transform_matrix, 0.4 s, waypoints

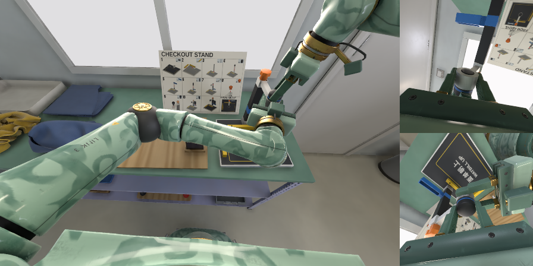R 522 -204 280, 8 19 -98, -90 44 1, 38. L 523 -204 247, 94 -34 -10, 34 94 0, 40. Base. Head 4 52. Camera 164 5 529, 61 4 -79, 7 -100 0
right matrix: -0.429 -0.899 0.081 0.522 -0.879 0.437 0.193 -0.204 -0.209 0.012 -0.978 0.280; gripper: 0.038
left matrix: -0.093 0.337 0.937 0.523 0.031 0.942 -0.335 -0.204 -0.995 -0.002 -0.098 0.247; gripper: 0.040
base: 0.000 0.000 0.000
head: 0.069 0.916

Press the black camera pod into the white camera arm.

right matrix: -0.429 -0.900 0.080 0.522 -0.879 0.437 0.193 -0.204 -0.209 0.013 -0.978 0.279; gripper: 0.056
left matrix: -0.085 0.345 0.935 0.522 0.032 0.939 -0.343 -0.204 -0.996 0.001 -0.091 0.245; gripper: 0.060
